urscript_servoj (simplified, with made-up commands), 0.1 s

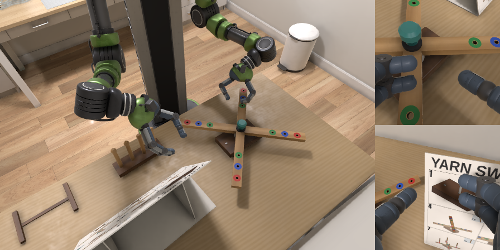R joints 10 21 98 68 -105 49, 663 -138 302, 64 51 -58, 62 -79 0, 47, tips 0 -33 146, 12 31 146, -12 32 147. L joints 22 -14 109 65 -105 21, 456 159 132, 66 -50 -56, -61 -80 0, 41, tips 0 30 129, 12 -28 131, -12 -28 130. Torso joints 677. Base. Camera 1039 -211 874, -58 17 -80, 33 94 -4
right: servoj([0.1776, 0.3641, 1.7019, 1.1929, -1.8364, 0.8528])
right: rq_move(160)
right: set_thumb([0.000, -0.033, 0.146])
right: set_index([0.012, 0.031, 0.146])
right: set_middle([-0.012, 0.032, 0.147])
left: servoj([0.3763, -0.2466, 1.9010, 1.1344, -1.8270, 0.3732])
left: rq_move(173)
left: set_thumb([0.000, 0.030, 0.129])
left: set_index([0.012, -0.028, 0.131])
left: set_middle([-0.012, -0.028, 0.130])
set_torso([0.677])
set_base([0.000, 0.000, 0.0000])

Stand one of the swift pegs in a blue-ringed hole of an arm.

right: servoj([0.1788, 0.3628, 1.7015, 1.1935, -1.8367, 0.8510])
right: set_thumb([0.000, -0.032, 0.146])
right: set_middle([-0.012, 0.032, 0.146])
left: servoj([0.2364, -0.3122, 1.9013, 1.1945, -1.6347, 0.3329])
left: rq_move(188)
left: set_thumb([0.000, 0.026, 0.129])
left: set_index([0.012, -0.024, 0.131])
left: set_middle([-0.012, -0.023, 0.130])
set_base([0.000, 0.000, 0.0001])
